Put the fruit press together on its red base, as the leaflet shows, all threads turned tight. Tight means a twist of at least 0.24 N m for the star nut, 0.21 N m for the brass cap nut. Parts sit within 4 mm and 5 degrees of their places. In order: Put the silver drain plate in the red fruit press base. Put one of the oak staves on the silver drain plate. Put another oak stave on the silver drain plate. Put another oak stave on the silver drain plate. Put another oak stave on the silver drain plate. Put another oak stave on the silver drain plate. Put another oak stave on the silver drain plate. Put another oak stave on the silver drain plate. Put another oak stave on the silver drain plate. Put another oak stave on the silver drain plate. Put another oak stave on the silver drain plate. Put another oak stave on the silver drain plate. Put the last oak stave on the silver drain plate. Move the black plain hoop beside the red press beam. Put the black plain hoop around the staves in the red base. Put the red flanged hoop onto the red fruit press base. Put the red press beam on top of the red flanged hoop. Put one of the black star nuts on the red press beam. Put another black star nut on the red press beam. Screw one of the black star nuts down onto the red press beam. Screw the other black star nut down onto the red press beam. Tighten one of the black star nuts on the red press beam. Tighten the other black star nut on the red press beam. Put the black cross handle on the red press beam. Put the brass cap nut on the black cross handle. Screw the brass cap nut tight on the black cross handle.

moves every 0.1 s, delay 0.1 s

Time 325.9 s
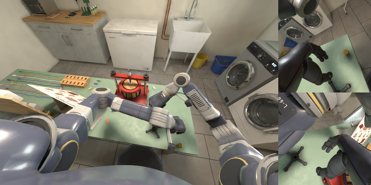C554 R527633310500600500412499453051t515514624i524580625m506580625r490540566l479539559e596609274 L551640282499600499401499489038t515479624i523427626m506427625r490460566l479461560e456600314

R505553475500471499500e495509491 L535538478501503499500
R505552476500472499500e494507494 L528543482500503499500
R503545482500479500500e495506496 L517541489
R501535490500488500500 L507533496
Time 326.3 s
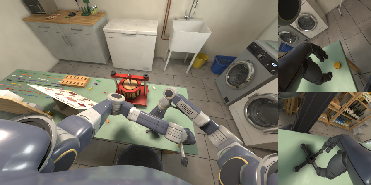C554 R529657299500600500440500420051t515514624i524580625m506580625r490540566l479539559e593614269 L566657271499600500400499495038t515479624i523427626m506427625r490460566l479461560e471605308

R500521495501495500500 L501520500
R499508498 L499508501
R499500499500500500500
hold
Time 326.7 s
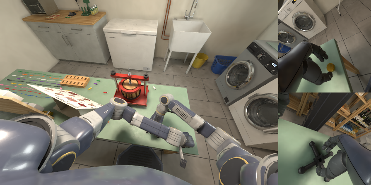C554 R530667297500600501449500414051t515514624i524580625m506580625r490540566l479539559e593615268 L569667270500600499400500496038t515479624i523427626m506427625r490460566l479461560e472608304

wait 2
R499499500
R498499500 L500499499
hold
L500499500
